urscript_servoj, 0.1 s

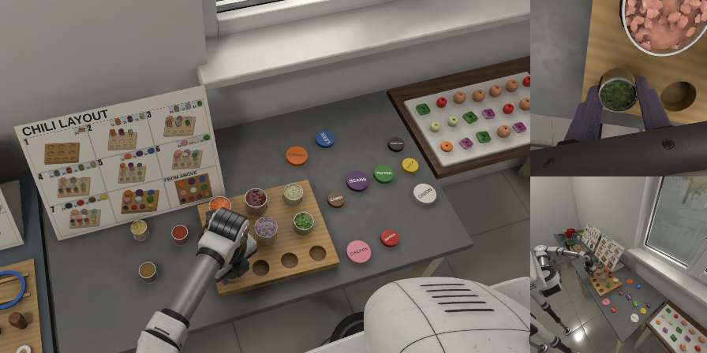R joints -90 98 89 135 84 85 114, 556 133 48, 0 0 -100, 38 -93 0, 36. Torso joints 568. Base. Camera 109 241 1165, 50 -20 -84, -33 -94 3
servoj([-1.5778, 1.7029, 1.5528, 2.3480, 1.4639, 1.4891, 1.9879])
rq_move(171)
set_torso([0.568])
set_base([0.000, 0.000, 0.0000])

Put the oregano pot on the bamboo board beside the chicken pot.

rq_move(136)
set_base([0.000, 0.000, 0.0001])
